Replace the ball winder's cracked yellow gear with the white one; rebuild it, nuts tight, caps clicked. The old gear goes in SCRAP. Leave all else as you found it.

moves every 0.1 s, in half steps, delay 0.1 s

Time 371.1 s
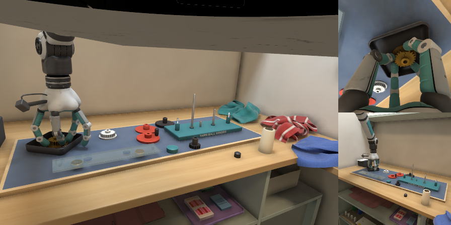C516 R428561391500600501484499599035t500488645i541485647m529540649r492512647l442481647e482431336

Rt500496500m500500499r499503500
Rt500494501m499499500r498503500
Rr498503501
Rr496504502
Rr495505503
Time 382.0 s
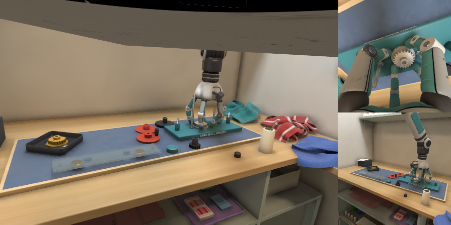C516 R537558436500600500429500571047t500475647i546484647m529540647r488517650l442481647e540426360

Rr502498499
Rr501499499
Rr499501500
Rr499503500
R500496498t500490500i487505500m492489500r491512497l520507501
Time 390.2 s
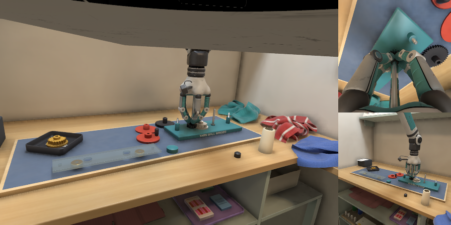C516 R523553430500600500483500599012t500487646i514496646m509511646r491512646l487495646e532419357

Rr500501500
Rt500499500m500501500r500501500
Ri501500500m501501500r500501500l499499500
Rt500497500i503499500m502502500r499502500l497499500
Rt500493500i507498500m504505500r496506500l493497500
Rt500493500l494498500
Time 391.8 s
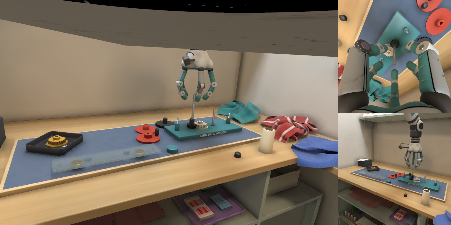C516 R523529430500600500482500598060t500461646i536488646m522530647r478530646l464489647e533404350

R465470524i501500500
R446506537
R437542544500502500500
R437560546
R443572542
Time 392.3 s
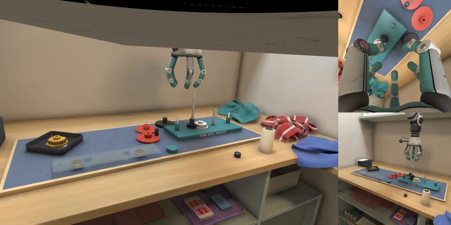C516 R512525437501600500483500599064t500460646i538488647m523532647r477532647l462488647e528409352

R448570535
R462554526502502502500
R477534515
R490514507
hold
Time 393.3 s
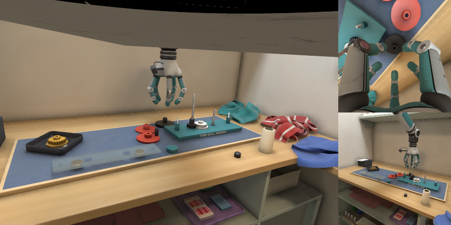C516 R499542447500600500484500599062t500461646i537488647m523532647r477532647l463488647e522431359

R502560498t500510500i490503500m494491500r506491500l510503500
R502578498t500510500i489503500m493491500r507491500l511503500
R502572496t500511500i489503500m493490500r507491500l511503500
R502546498t500511500i489504500m493490500r507491500l511504500
R502520498t500511500i489504500m493490500r507490500l511504500
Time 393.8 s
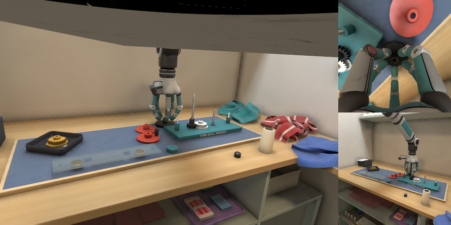C516 R499558447500600500484500599032t500476647i523492647m514519647r486519647l477493647e521443361

Rt500511500i489504499m493491499r507490499l511504499
Rt500505500i494502499m496495499r504495499l506502499
Rt500501500i498501499r501498499
R502494498t500504496i492502495m495493495r505494495l508502495
R502480498t500509495i486504492m492489492r508489492l514504492
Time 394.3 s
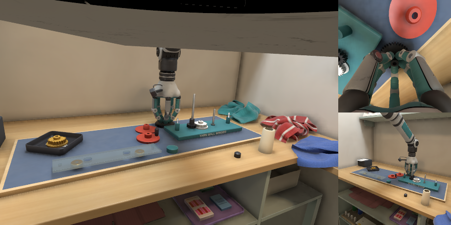C516 R499560447500600500484500599014t500485647i515495648m509512648r491512647l485496648e521446361

R504464498t500511493i484505490m490486490r510487490l516505490
R506446498r509488491
R514434497m490488491
R532428494t500510495l516503491
R550430491
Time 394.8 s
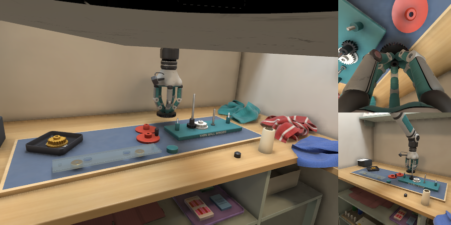C516 R501548447500600501484499599011t500486646i514496647m508511647r492511646l486496647e522437360

R563424490
R569418490
R571418489
R567428490
R565454490
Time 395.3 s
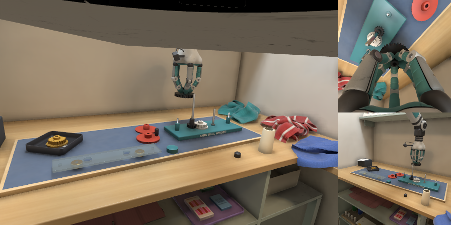C516 R518528444500600501484499599012t500486646i514496647m508511647r491511646l487496647e530417356

R567484490
R581508487
R593522486t500510494r510489492
R585538489
R563552490
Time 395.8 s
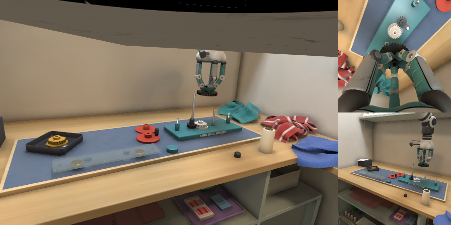C516 R539528442500600500484500599011t500486646i514496647m508511647r492511646l487496647e540411354

R534550494
R512538497
R502520498
hold
hold
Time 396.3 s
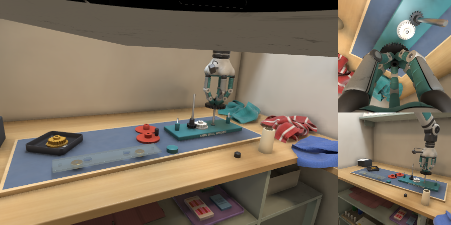C516 R545538441500600500484500599012t500486646i514496647m508511647r492511646l487496647e544417357

hold
R502500498
R500504500
R500510500
R502514498
R502510496
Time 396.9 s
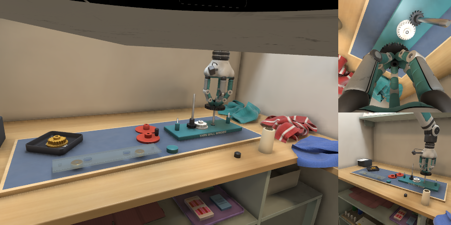C516 R545540441500600500484500599012t500486646i514496647m508511647r492511646l487496647e544418357

hold
hold
Ri484503491r510490492l516502490
R502498498
R502506498
R502518498
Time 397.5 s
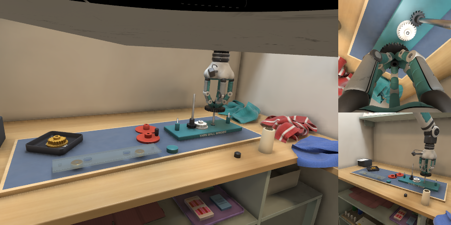C516 R545541441500600500484500599012t500486646i514495647m508511647r492511646l487496646e544418358

R502536500
R504548500
R504546498
R502536498
R502524498
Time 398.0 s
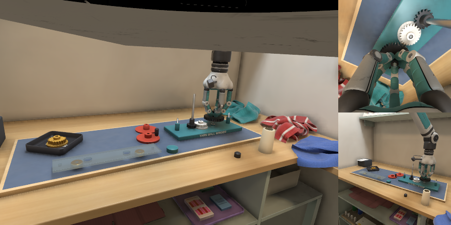C516 R545551441500600500484500599011t500486646i514495647m508511647r492511646l487496646e544425360

R502514498
R502504500
Ri484505491l516502491
hold
hold
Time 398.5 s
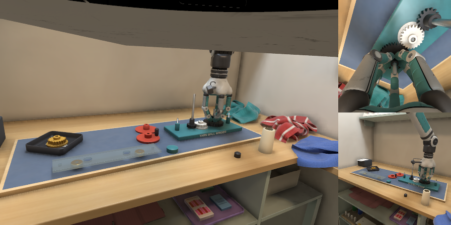C516 R545555441500600500484500599011t500486646i514495647m508511647r492511646l487496646e544428361

Rt500496500i503499500m502502500r498502500l497499500
R502498498
Rt500496500i506498503m501503500r498503500l494498503
R502498498t500495500i506498503m501503500r499503500l493498503
Rt500495500i507498503m501503500r499503500l493498503
Rt500495500i507498502m502502500r498503500l493498502
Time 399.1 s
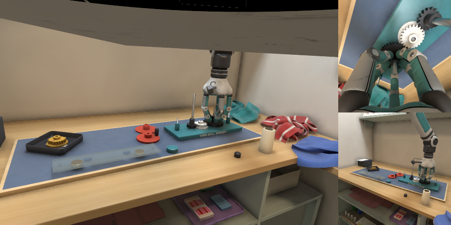C516 R545554441500600500484500599019t500481646i519494649m510513647r490514646l481494648e544428361

Ri507498502m502503500r497503500l493498502
Ri507498502m503503501r497504501l493498502
Ri507498502m503504501r497504501l493498502
Ri507498502m503504501r497505502l493498502
Ri507497502m503504501r497505502l493498502
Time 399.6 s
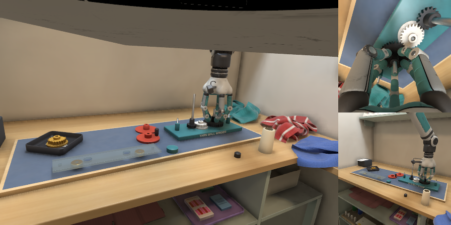C516 R545554441500600500484500599030t500476646i524492650m513517647r487519647l475492650e544428361

Ri507497502m503504501r497504501l493498502
R502500496
R502488496
R502470496
R500436498t500499500i505499500m503504501r497504501l497499500
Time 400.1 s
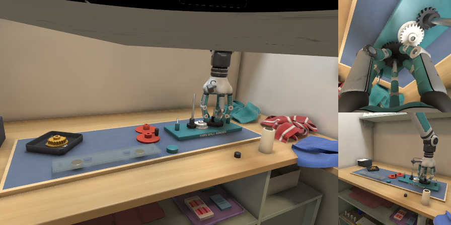C516 R545553441500600500484500599038t500476646i531489652m517522648r483524648l468490652e544427360

R500408498r496505501l497499500
R502394498t500498500i504499500m503504501l497499500
R502394496i505499500m503504500r496505501l496498500
R497408492498498500500t500499501i505499501m502504501r496505501l496498500
R487426487498496500500i505499500m503504500l496498500
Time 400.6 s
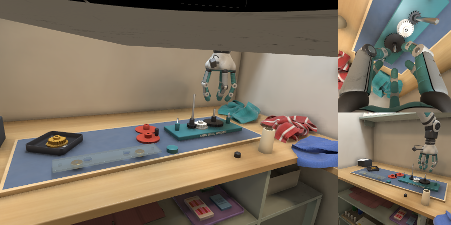C516 R545531441500600501484499599048t500474646i536488652m520527649r479529649l464489652e544412355

R468452468500494500500t500502499i505498500m503504500r497504500l495498500
R447470447500494500500i504498500m503504500r497504500l495499500
R431488430500492500500t500501499i505498500m503505500r497504500l495499500
R425500427500492500500t500499500i505498500m503505500r497505500l495498500
R423506425498492500500t500498501i505499500m503505500r497505500l495498500
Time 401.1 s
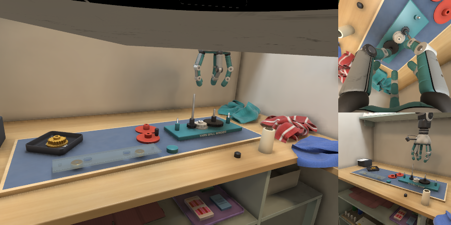C516 R534519431500600501479499598057t500475645i543486652m524533650r474535650l457486652e539398346

R423508425498492500500i505499500m504505500r497505500l495498500
R425512425500490502500i505499500m504505500r497504500l495498500
R425516425500490502500i505498500m504505501r496504500l495498500
R427520426498492500500i505498499m504505500r497504499l495499499
R427524428498492500500m503504500r497504500l495499500
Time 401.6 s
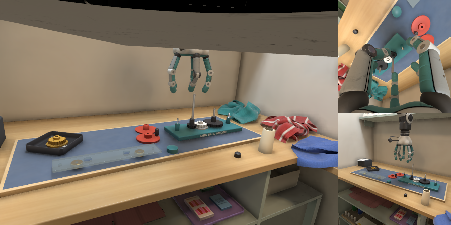C516 R513522411500600501471499596069t500474646i551484652m530541650r470542650l450483652e529390338

R427528428500490502500i504499499m502504499r497504499l495499499
R427530428500490502500i505498499m503504499r497505499l495498499
R429530428500492500500i506498499m503504499r497504499l495498499
R429532428500492500500i506498499m503504499r496505499l495498499
R427532426500492502500i506498499m503505499r496505499l494498499
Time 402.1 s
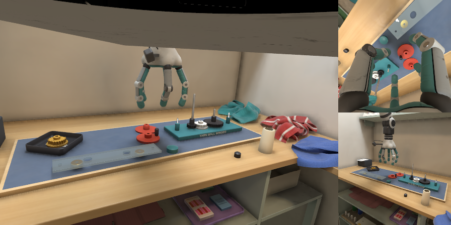C516 R493530392501600500463500593080t500474646i557481651m534547649r465548649l443481651e518388333

R429530428500492502500i506498499m503505499r496505499l494498499
R431528430500490500500i506498499m504505499r496505499l494498499
R436528436498492500500i506498499m504505499r497505499l495498499
R451522451498494502500i505498499m504505499r497504499l495498499
R470512468500496502500i505498499m503504499l495499499
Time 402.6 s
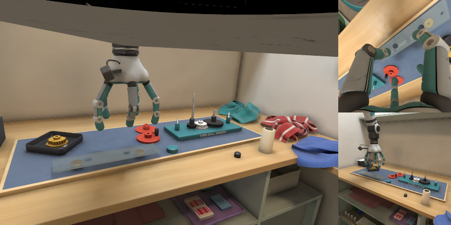C516 R474539374501600500456500590091t500474646i566478650m539554648r460555647l435479650e505390328

R487504483i505499498l495499498
Ri504499498l496499498
Ri505499498l495498498
Rl495498499
R502500498i503499499
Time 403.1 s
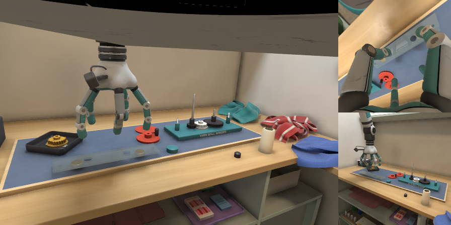C516 R469541370500600500454500589096t500474646i573476647m542557647r458557647l428477647e502391327

R502508498
R504520498500498500500
R504540496
R504558496
R504568496
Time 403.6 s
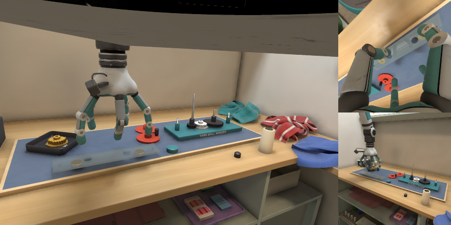C516 R469546370500600500453500589096t500474646i576476646m542557647r458557647l425475647e501395329

R502566498
R502550498
R502530498
hold
R502502498
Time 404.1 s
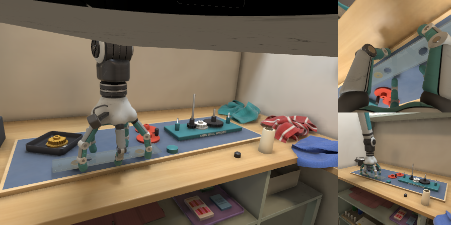C516 R469561369500600500454500589096t500474646i576476646m542557647r458557647l425475647e496406335

hold
hold
Rt500503501m496494500r504494500
hold
Rt500503501m496494500r504494500
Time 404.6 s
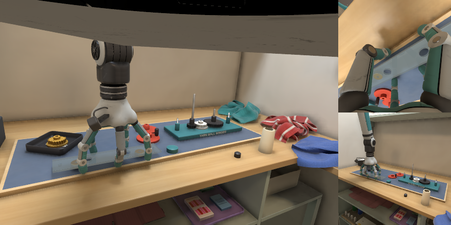C516 R469561369500600500454500589091t500475647i576476646m540555647r460555647l425475647e496406335

Rt500504500m496494500r504494500
Rt500504500m496494500r504494500
Rt500504500m496494500r504495500
Rt500504500m496495500r504495500
Rt500505500m496495500r504495500
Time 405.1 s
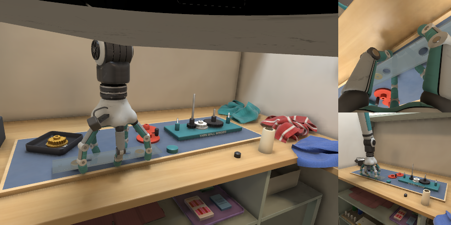C516 R469561369500600500454500589076t500480648i576476646m534547647r465547647l425475647e496406335

Rm496495500r505495500
Rt500505499m496494499r504495499
Rt500505499r504494499
Rt500505499m496494499r503494499
Rr502494500
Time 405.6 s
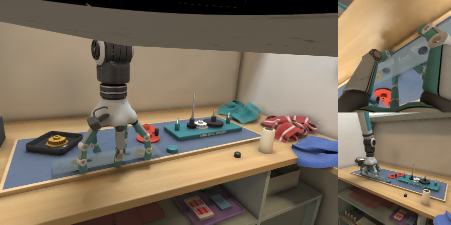C516 R469561369500600500454500589072t500479650i576476646m532545646r468545646l425475647e496406335

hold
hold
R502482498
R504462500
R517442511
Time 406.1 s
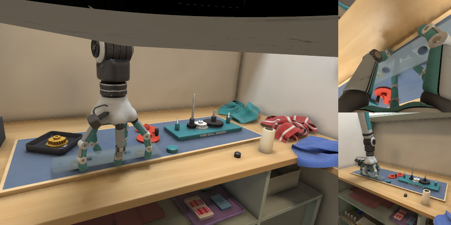C516 R469559369500600500453500589071t500478651i576476646m532545646r468544647l425475647e496405335

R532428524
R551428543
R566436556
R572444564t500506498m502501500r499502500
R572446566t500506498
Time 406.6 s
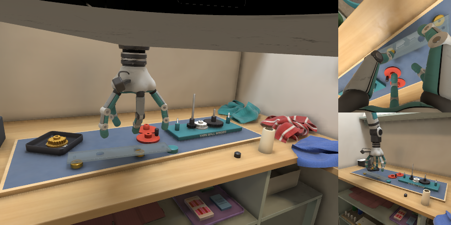C516 R481542380500600500453500589061t500484649i576476646m529541646r470540646l425475647e507394333

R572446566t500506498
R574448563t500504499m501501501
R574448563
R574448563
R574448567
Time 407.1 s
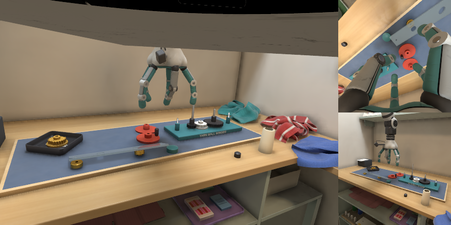C516 R500528398500600500453500589060t500492647i576476646m532543647r469543646l425475647e521388335

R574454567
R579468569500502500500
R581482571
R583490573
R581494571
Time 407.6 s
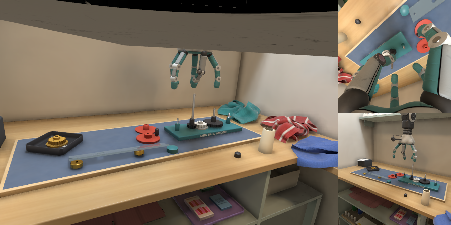C516 R521520417499600500454500589060t500492647i576476646m532543647r469543646l425475647e532390339

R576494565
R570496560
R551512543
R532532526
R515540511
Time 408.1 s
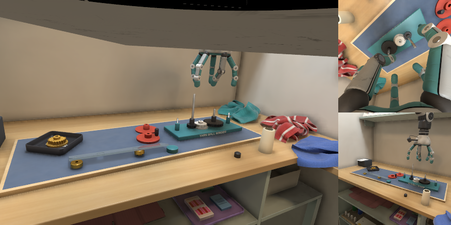C516 R538521432500600499454500589060t500492647i576476646m532543647r469543646l425475647e541400348

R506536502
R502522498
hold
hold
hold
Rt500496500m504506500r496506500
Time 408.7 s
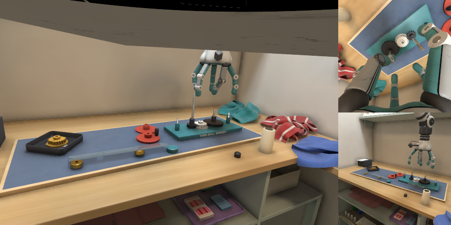C516 R539528434500600500454500589060t500492647i576476646m532543647r469543646l425475647e541405351

hold
Rm504506500r496506500
Rt500496500m504506500r496506500
Rm504506500r496506500
Rt500496500m504506500r496506500
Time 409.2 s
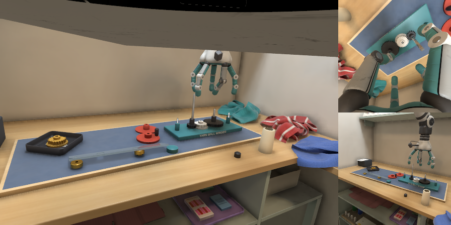C516 R539528434500600500454500589076t500487646i576476646m537551647r463551647l425475647e541405351

Rt500496500m504505500r497505500
Rm503505500r497504500
Rt500496499
Rt500496499
Rt500496499r499501500
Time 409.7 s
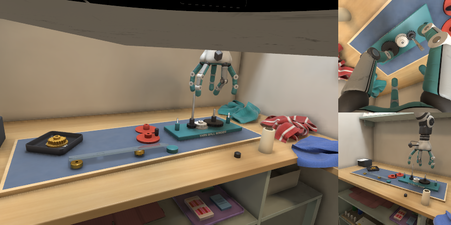C516 R539528434500600500454500589091t500481646i576476646m542558647r459557647l425475647e541405351

Rt500494501
R500498496t500495501
R489494487t500496501
R474488476
R451480457
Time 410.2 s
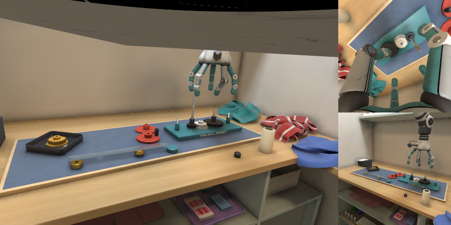C516 R537527432500600500454500589096t500474646i576476646m542558647r458558647l425475647e541404350

R430474440
R421472431
R421476431
R426494435
R430512438
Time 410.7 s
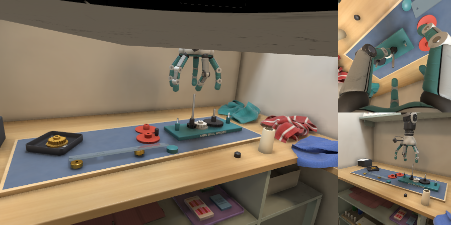C516 R518522416500600501454500589097t500474647i576476646m542558647r458558647l425475647e532392341

R428528438
R426536435
R424540433
R424540433
R422540433
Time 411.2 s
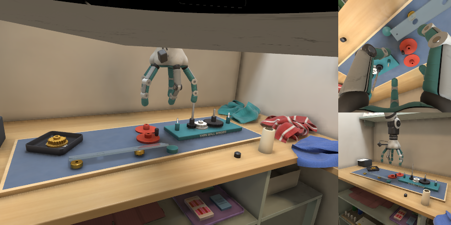C516 R497531399500600500454500589097t500474647i576476646m542558647r458558647l425475647e522390337

R424542433
R426540433
R430536438
R447528453
R468518468
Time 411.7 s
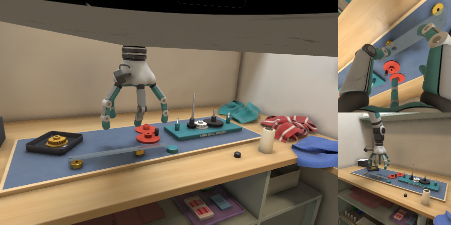C516 R477542383500600500454500589097t500474647i576476646m542558647r458558647l425475647e508394334

R487506485
R498500494
hold
hold
Rt500504501i500500501l498500500
hold
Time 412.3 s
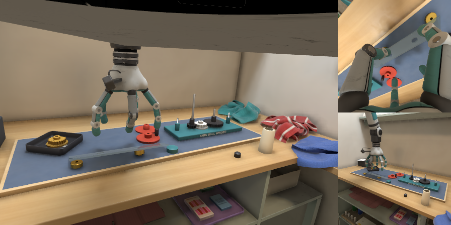C516 R474543380500600500454500589097t500474647i576476646m542558647r458558647l425475647e505395333

Rt500505500
Ri501499500l498499500
Ri502499500
Rl498499500
Ri502500500l498499500
Ri502500500l498499500
Ri502499500
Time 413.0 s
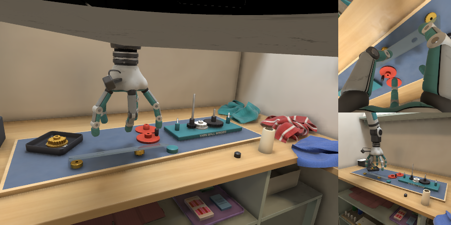C516 R474543380500600500454500589093t500479647i579475647m542558647r458558647l419474647e505395333

Ri502499500l499500500
Ri502499500
hold
R502498498498500500500
R500504500490504495500
R498514504483506491500
R496528506486504493500
R495536508
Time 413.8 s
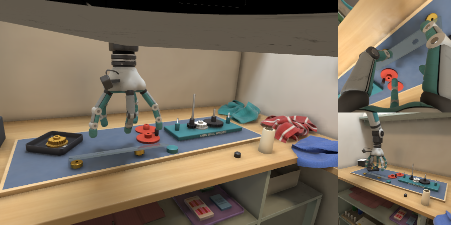C516 R474546380504600492457509590093t500479647i582473647m542558647r458558647l418474647e504399335

R496542504
R500542498
R502532498
R502520498
hold
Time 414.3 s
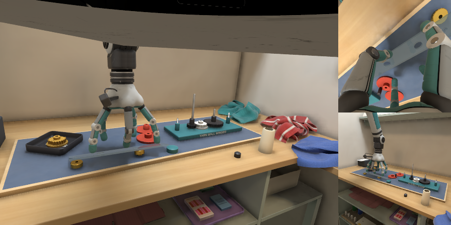C516 R473556381504599490457511590093t500479647i582473647m542558647r458558647l418474647e501408340

R502500498
hold
hold
R502504500
R502512500
R502512500
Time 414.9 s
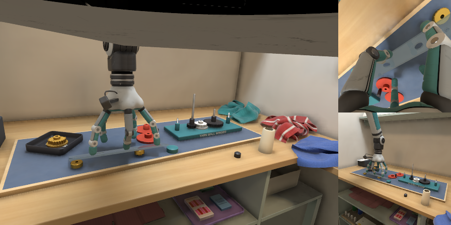C516 R473557381504599490457511590093t500479647i582473647m542558647r458558647l418474647e500409341

R502508500
R504504496
R506502494
R504502494
R504502494
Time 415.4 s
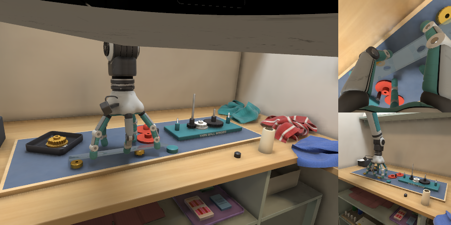C516 R473560381504599490457511590093t500479647i582473647m542558647r458558647l418474647e500411342

hold
hold
hold
R502492500496502498500
R500486502490502495500
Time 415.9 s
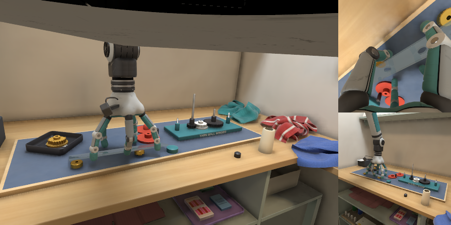C516 R473560381505599490457511590093t500479647i582473647m542558647r458558647l418474647e500411342

R495486512490500495500
R491490521492500497500
R495494514
R500496504498500498500
hold
